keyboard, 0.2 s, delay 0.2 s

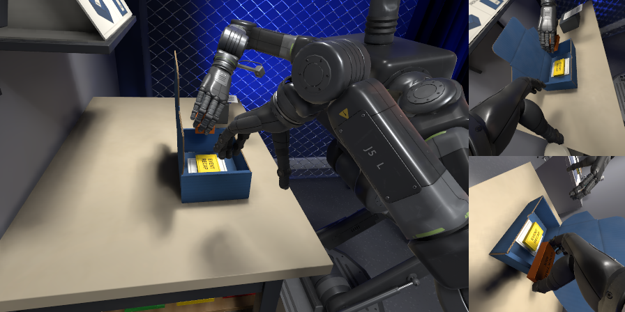R -54 326 740, -42 91 -2, 9 2 -100, 86, tips 15 -3 125, 21 99 126, 4 97 125, -13 94 122, -28 95 107. L 60 274 440, -1 100 0, 67 1 -75, 96, tips 15 15 122, 21 -109 123, 4 -110 124, -13 -109 120, -28 -107 100. Base. Camera 1234, 4 50 86, 100 -8 0

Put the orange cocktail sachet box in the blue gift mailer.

R> d7 f16 s31 k1 q2 l1 x15
